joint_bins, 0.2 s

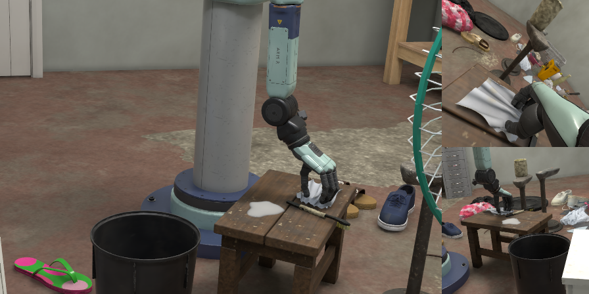R joints -43 107 2 72 -47 -35 -2, 263 379 285, 0 0 -100, -2 100 0, 33, tips 15 21 125, 21 70 126, 4 69 126, -12 69 122, -27 70 109. Camera 1919 831 995, -86 -38 -33, -42 90 7

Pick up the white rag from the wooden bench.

128 126 128 130 129 128 127 60 128 130 128 128 124 128 128 124 128 128 124 128 128 125 128
